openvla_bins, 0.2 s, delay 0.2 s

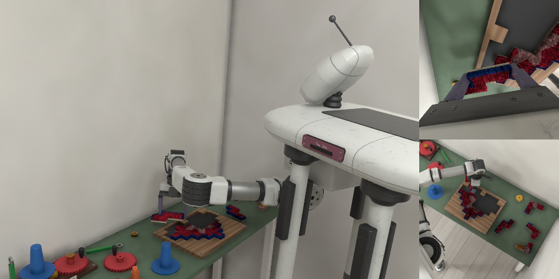R -146 295 1563, -8 99 9, 99 8 -8, 90. Base. Camera 814, 6 -96 -29

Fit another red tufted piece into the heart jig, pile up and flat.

128 128 129 131 74 111 198 128 128 128
